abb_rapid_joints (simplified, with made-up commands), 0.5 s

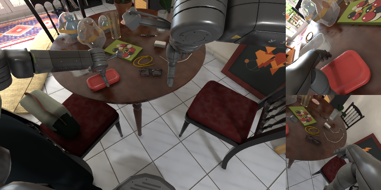R joints 112 19 -85 113 -108 96 -88, 432 7 1046, 0 0 -100, 100 0 0, 96, tips 15 -12 123, 21 106 124, 4 106 125, -13 107 122, -28 104 102. L joints 92 47 -112 86 49 -68 101, 580 354 784, 0 0 -100, -71 -71 0, 96, tips 15 21 118, 21 -114 120, 4 -115 121, -12 -116 117, -28 -111 97. Torso joints 247. Camera 110 19 1327, 58 14 -80, 22 -98 -2
T_ROB_R: MoveAbsJ [112.0,19.2,-85.1,113.4,-107.8,95.7,-87.6], v10, fine, tool0;
T_ROB_R: g_MoveTo 96.0;
T_ROB_R: Set_thumb [15.0,-12.0,123.1];
T_ROB_R: Set_index [21.1,105.6,124.2];
T_ROB_R: Set_middle [4.0,106.3,125.3];
T_ROB_R: Set_ring [-12.5,106.7,121.6];
T_ROB_R: Set_little [-28.1,104.4,102.2];
T_ROB_L: MoveAbsJ [92.1,47.1,-112.4,86.5,49.3,-67.9,101.4], v10, fine, tool0;
T_ROB_L: g_MoveTo 96.0;
T_ROB_L: Set_thumb [15.2,21.5,118.2];
T_ROB_L: Set_index [21.0,-114.0,119.9];
T_ROB_L: Set_middle [4.4,-114.9,120.9];
T_ROB_L: Set_ring [-12.3,-116.0,116.7];
T_ROB_L: Set_little [-27.9,-111.2,97.5];
Set_torso [246.6];

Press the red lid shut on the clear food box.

T_ROB_R: Set_thumb [14.9,-12.0,123.1];
T_ROB_L: MoveAbsJ [90.9,46.7,-112.4,85.7,48.4,-67.1,102.0], v20, fine, tool0;
T_ROB_L: Set_thumb [15.3,18.2,119.0];
T_ROB_L: Set_index [21.0,-112.9,120.0];
T_ROB_L: Set_middle [4.4,-112.1,121.8];
T_ROB_L: Set_ring [-12.2,-114.2,118.0];
T_ROB_L: Set_little [-28.0,-110.7,98.1];
